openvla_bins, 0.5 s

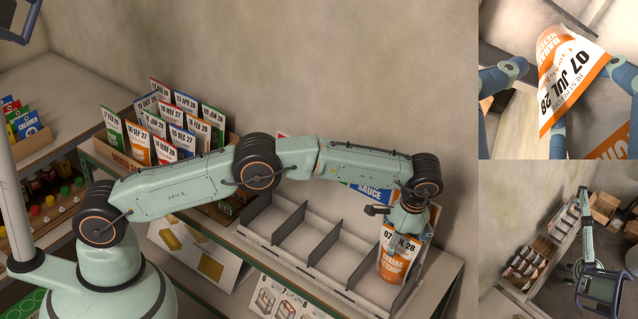R 391 197 1300, 2 65 76, 58 -63 52, 65, tips 0 -40 147, 35 20 147, -35 20 146. Base. Camera 1146, -1 -77 -64

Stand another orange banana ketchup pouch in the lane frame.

86 70 114 128 124 125 116 128 128 128 128 128 128 128 128 128 128 128 128
